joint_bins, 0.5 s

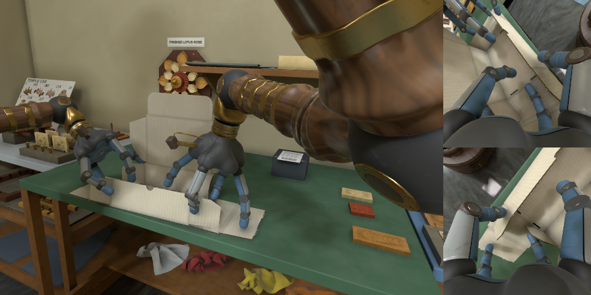R joints 55 47 -93 99 57 -84 46, 628 -157 50, 1 24 -97, 100 -5 -1, 75, tips 0 -43 177, 110 0 179, -1 52 184, -110 0 179. L joints 59 25 -73 88 73 -81 14, 631 84 53, 2 -78 -63, -100 -2 -1, 152, tips 0 69 176, 15 0 178, -2 -103 178, -41 -1 177. Torso joints 415. Base. Camera 81 -422 360, 89 37 -27, 39 -92 4

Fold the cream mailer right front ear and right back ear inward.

128 128 128 128 128 128 128 65 128 137 132 128 128 128 128 120 127 128 128 128 128 128 128 128 128 128 128 180 128 128 128 128 128 128 128 128 128 128 128 128 128 128 128 128
